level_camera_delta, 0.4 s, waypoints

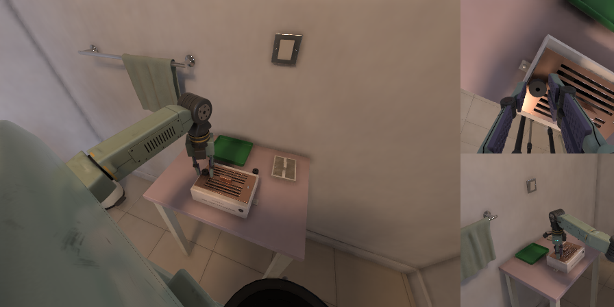R -93 456 403, 0 100 0, 99 0 11, 33. Base. Camera 556, 0 68 73, 100 0 0

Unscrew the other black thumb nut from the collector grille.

R500500500500610501500 B500500500
